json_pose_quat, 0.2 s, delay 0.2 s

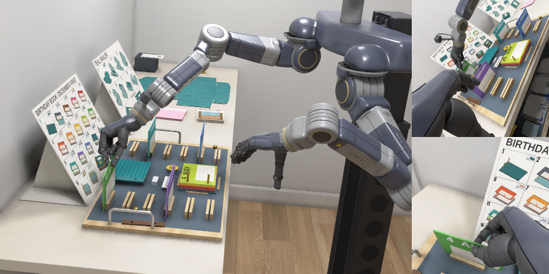R 710 75 130, 13 45 -88, 96 -28 0, 0, tips 15 40 124, 16 54 125, 6 43 74, -10 40 66, -21 39 60. L 375 328 205, 14 -22 -97, -54 80 -26, 96, tips 15 12 123, 21 -106 124, 4 -106 125, -13 -107 122, -28 -104 102. Base. Camera 835 1600 763, -23 -91 -34, -97 22 7
{"right": {"position": [0.710, 0.075, 0.130], "rotation": [0.145, -0.778, -0.580, -0.194], "gripper": 0.000, "thumb": [0.015, 0.040, 0.124], "index": [0.016, 0.054, 0.125], "middle": [0.006, 0.043, 0.074], "ring": [-0.010, 0.040, 0.066], "little": [-0.021, 0.039, 0.060]}, "left": {"position": [0.375, 0.328, 0.205], "rotation": [0.036, -0.288, 0.949, -0.125], "gripper": 0.096, "thumb": [0.015, 0.012, 0.123], "index": [0.021, -0.106, 0.124], "middle": [0.004, -0.106, 0.125], "ring": [-0.013, -0.107, 0.122], "little": [-0.028, -0.104, 0.102]}, "base": [0.000, 0.000, 0.000]}

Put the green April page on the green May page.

{"right": {"position": [0.677, 0.057, 0.179], "rotation": [0.226, -0.802, -0.539, -0.123], "thumb": [0.018, 0.065, 0.112], "index": [0.021, 0.031, 0.113], "middle": [0.006, 0.043, 0.069], "ring": [-0.010, 0.040, 0.061], "little": [-0.020, 0.039, 0.056]}, "left": {"position": [0.374, 0.328, 0.206]}}
